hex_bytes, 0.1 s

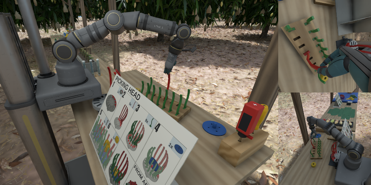R 162 277 780, 7 79 61, -59 53 -61, 0, tips 13 33 105, 13 48 105, 5 37 61. Base. Camera 479, 0 46 89, 100 0 0

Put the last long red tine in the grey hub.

76279774F7FB7F97F6FFF80080E7FE8077F17FC8008017F0800800800
